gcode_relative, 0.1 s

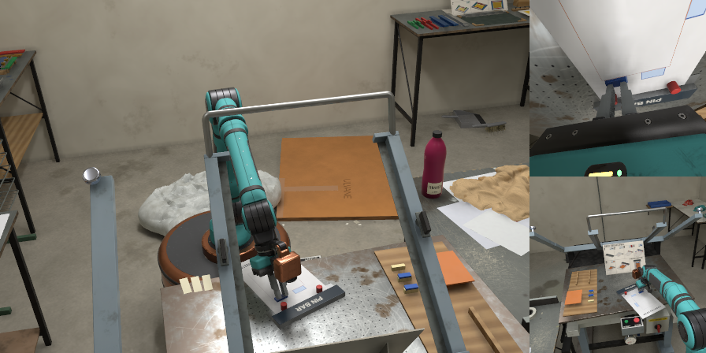R 812 -376 24, 41 -7 -91, 17 99 0, 12. Base. Camera 1736 -1172 1090, -67 55 -49, 66 75 -6

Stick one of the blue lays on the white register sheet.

G91 G1 X-0.9 Y0.0 Z7.9
